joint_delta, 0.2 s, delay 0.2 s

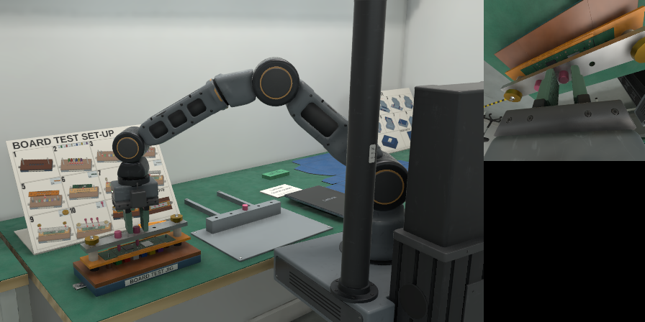R joints -60 40 79 0 60 65, 334 466 907, 0 0 -100, -10 -100 0, 23. Torso joints 452. Base. Camera -694 756 1322, 85 -47 -25, -48 -88 -1

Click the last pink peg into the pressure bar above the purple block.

R500493499500508500500 B500500500
